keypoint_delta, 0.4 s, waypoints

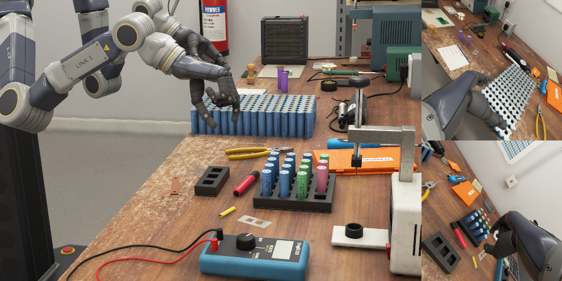R 9 342 1134, 25 93 -28, 97 -25 4, 15, tips 15 26 124, 15 68 126, 6 44 74, -10 40 66, -22 39 60. L -14 341 1641, 39 59 -71, -69 -33 -65, 96, tips 15 12 123, 21 -106 124, 4 -106 125, -13 -107 122, -28 -104 102. Camera 495, -1 32 95, 100 4 0

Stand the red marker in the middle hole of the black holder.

R518528427482509602490513580t500500500i500500500m500500500r500500500l500500500 L500500500500500500500500500
